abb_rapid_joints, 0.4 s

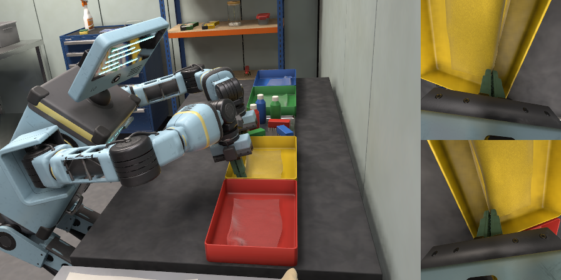R joints 142 27 -94 91 -91 86 -23, 610 -115 28, 25 -1 -97, 97 -4 25, 3. L joints 139 22 -91 87 87 -88 -28, 615 86 27, 24 0 -97, -97 5 -24, 2. Torso joints 225. Base. Camera 716 -1194 618, -16 91 -39, 99 14 -8
T_ROB_R: MoveAbsJ [141.8,26.9,-94.4,91.3,-90.7,86.0,-23.4], vmax, fine, tool0;
T_ROB_R: g_MoveTo 2.9;
T_ROB_L: MoveAbsJ [138.7,22.4,-90.5,87.2,87.3,-88.1,-27.9], vmax, fine, tool0;
T_ROB_L: g_MoveTo 2.5;
Set_torso [225.3];
Set_base [0.0,0.0,0.0];

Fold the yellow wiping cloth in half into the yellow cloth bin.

T_ROB_R: g_MoveTo 23.9;
T_ROB_L: g_MoveTo 24.5;
Set_base [0.0,0.1,0.0];
